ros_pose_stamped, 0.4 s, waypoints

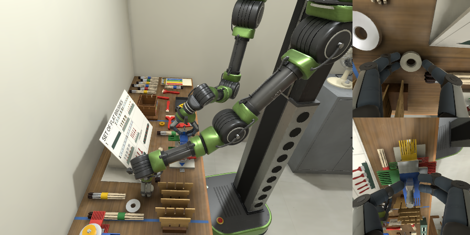R 423 30 174, 0 0 -100, -98 21 0, 25, tips 0 -21 129, 12 21 131, -12 21 131. L 618 180 17, 0 0 -100, -27 -96 0, 45, tips 0 32 145, 12 -31 147, -12 -31 147. Base. Camera 640 737 808, -19 -79 -59, -98 21 4
right_pose: {position: {x: 0.4235, y: 0.0297, z: 0.1743}, orientation: {x: 0.628, y: -0.779, z: -0.002, w: 0.001}}
right_gripper: {position: 0.0252}
right_thumb: {thumb_x: 0.0000, thumb_y: -0.0215, thumb_z: 0.1288}
right_index: {index_x: 0.0115, index_y: 0.0207, index_z: 0.1311}
right_middle: {middle_x: -0.0115, middle_y: 0.0209, middle_z: 0.1307}
left_pose: {position: {x: 0.6175, y: 0.1802, z: 0.0172}, orientation: {x: 0.990, y: -0.138, z: 0.001, w: 0.001}}
left_gripper: {position: 0.0453}
left_thumb: {thumb_x: 0.0000, thumb_y: 0.0316, thumb_z: 0.1455}
left_index: {index_x: 0.0115, index_y: -0.0310, index_z: 0.1470}
left_middle: {middle_x: -0.0115, middle_y: -0.0307, middle_z: 0.1468}
base: {forward: 0.0000, left: 0.0000, turn_left: 0.000}

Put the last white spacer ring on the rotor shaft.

right_pose: {position: {x: 0.4236, y: 0.0294, z: 0.1735}, orientation: {x: 0.628, y: -0.779, z: -0.002, w: 0.001}}
right_gripper: {position: 0.0439}
right_thumb: {thumb_x: 0.0000, thumb_y: -0.0310, thumb_z: 0.1287}
right_index: {index_x: 0.0115, index_y: 0.0302, index_z: 0.1311}
right_middle: {middle_x: -0.0115, middle_y: 0.0303, middle_z: 0.1307}
left_pose: {position: {x: 0.6173, y: 0.1798, z: 0.0166}, orientation: {x: 0.990, y: -0.139, z: 0.001, w: 0.001}}
left_gripper: {position: 0.0229}
left_thumb: {thumb_x: 0.0000, thumb_y: 0.0096, thumb_z: 0.1386}
left_index: {index_x: 0.0115, index_y: -0.0127, index_z: 0.1420}
left_middle: {middle_x: -0.0115, middle_y: -0.0130, middle_z: 0.1417}
base: {forward: 0.0001, left: -0.0006, turn_left: 0.000}
